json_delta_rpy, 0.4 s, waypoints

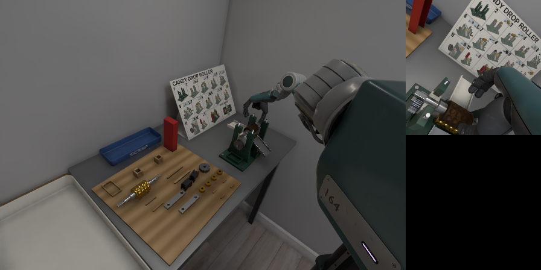R -36 -618 210, 0 1 -100, 65 -76 0, 51, tips 15 14 124, 24 80 125, 7 80 125, -10 40 66, -21 39 59. Base. Camera 351 146 703, -18 -78 -60, -98 14 11

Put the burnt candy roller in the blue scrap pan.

{"arm": {"position": {"x": -6.8, "y": -4.4, "z": -51.1}, "rotation": {"roll": -0.2, "pitch": 0.3, "yaw": -0.1}, "grip": 0.53, "thumb": {"thumb_x": 0.1, "thumb_y": 0.1, "thumb_z": 0.0}, "index": {"index_x": 0.0, "index_y": 0.1, "index_z": 0.0}, "middle": {"middle_x": 0.0, "middle_y": -0.6, "middle_z": -0.1}, "ring": {"ring_x": 0.0, "ring_y": 0.1, "ring_z": 0.0}, "little": {"little_x": 0.2, "little_y": -0.1, "little_z": 0.0}}}
